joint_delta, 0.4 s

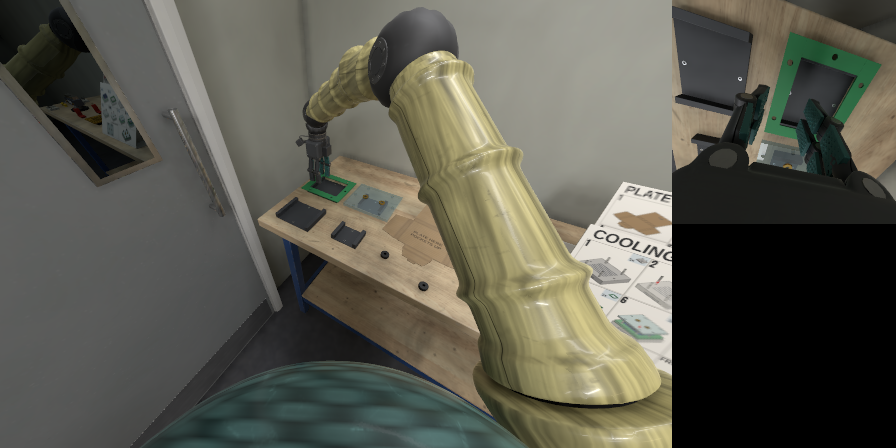R joints 123 -14 18 61 -9 -62 146, 911 96 114, 0 -1 -100, 86 -51 0, 48. Torso joints 594. Base. Camera 133 3 597, 72 3 -70, 4 -100 0

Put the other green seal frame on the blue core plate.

R495500499502501509499500 B500500500
